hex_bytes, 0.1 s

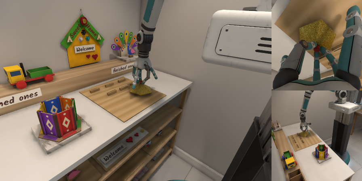R 55 361 813, 0 100 0, -73 0 68, 15, tips 0 -13 146, 104 -34 137, 9 13 146, -10 14 147, -104 -34 137. Base. Camera 435, 3 46 89, 100 -6 0

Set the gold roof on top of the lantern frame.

8737F47868048017E4FF38008008007E7808815800800800800800800817807813800800800
